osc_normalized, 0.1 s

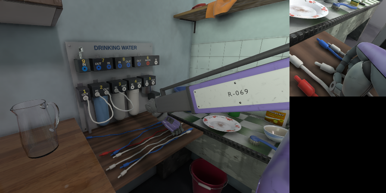R 596 -198 -4, 10 -36 -93, -96 -27 0, 0, tips 18 39 104, 20 53 103, 7 33 79, -8 29 72, -16 30 62. Base. Camera 128 370 462, 77 -56 -31, -60 -80 -3

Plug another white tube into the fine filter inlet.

[0.012, 0.008, 0.036, 0.043, 0.005, -0.001, 1.00, 0.000, -0.009, 0.005, 0.000, 0.000, 0.000, 0.001, 0.000, -0.007, 0.000, -0.002, -0.006, 0.000, 0.000, 0.000, 0.000, 0.000, 0.000]
